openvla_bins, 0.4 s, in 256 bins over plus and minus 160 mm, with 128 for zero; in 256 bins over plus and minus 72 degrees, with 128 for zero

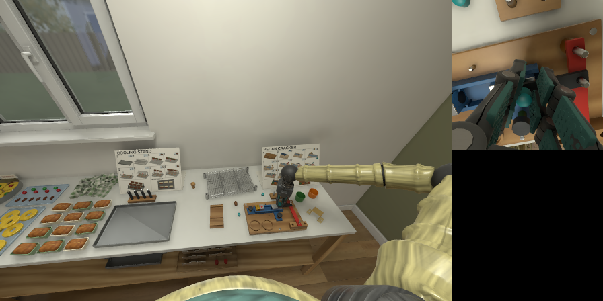R 324 300 897, 1 80 59, 91 24 -34, 16. Base. Camera 862, 0 -80 -60

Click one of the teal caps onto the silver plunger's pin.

128 124 125 128 128 128 1 128 128 128
